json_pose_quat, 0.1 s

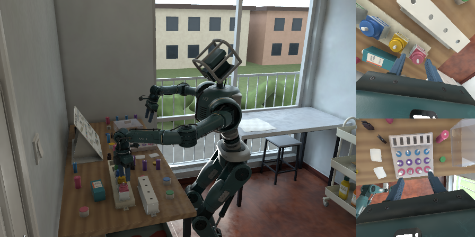R 444 -317 200, 26 -4 -96, 33 -94 13, 62. L 558 365 142, -1 -1 -100, -55 84 0, 51. Base. Camera 431 1626 853, -9 -94 -32, -100 10 1
{"right": {"position": [0.444, -0.317, 0.200], "rotation": [0.043, 0.976, 0.172, 0.126], "gripper": 0.062}, "left": {"position": [0.558, 0.365, 0.142], "rotation": [0.008, 0.287, -0.958, 0.003], "gripper": 0.051}, "base": [0.000, 0.000, 0.000]}

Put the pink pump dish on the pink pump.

{"right": {"rotation": [0.043, 0.976, 0.173, 0.126]}, "left": {"position": [0.548, 0.333, 0.156], "rotation": [0.022, 0.463, -0.886, -0.004]}}
